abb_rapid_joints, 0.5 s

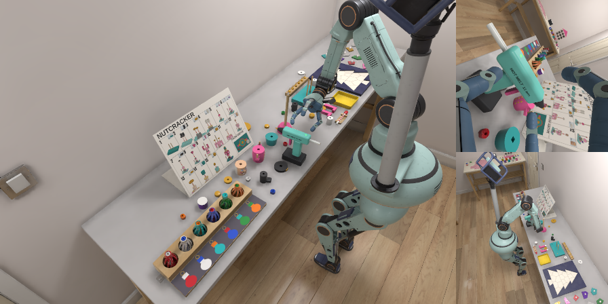R joints 21 33 130 62 83 -114, 289 110 177, -11 96 -24, 83 22 51, 88, tips 0 -52 147, 45 26 147, -45 26 146. Torso joints 282. Base. Camera -135 1031 970, 49 -52 -70, -76 -65 -6
MoveAbsJ [20.7,32.7,130.5,61.7,82.8,-114.0], vmax, fine, tool0;
g_MoveTo 88.2;
Set_thumb [0.0,-52.0,146.8];
Set_index [45.1,26.3,146.5];
Set_middle [-45.2,25.8,146.4];
Set_torso [282.5];
Set_base [0.0,0.0,0.0];

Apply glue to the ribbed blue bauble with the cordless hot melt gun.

MoveAbsJ [21.6,44.2,127.1,62.6,85.1,-119.9], vmax, fine, tool0;
g_MoveTo 88.6;
Set_thumb [0.0,-52.2,146.8];
Set_index [45.4,26.5,146.5];
Set_middle [-45.4,26.1,146.4];
Set_base [-0.1,0.2,0.0];
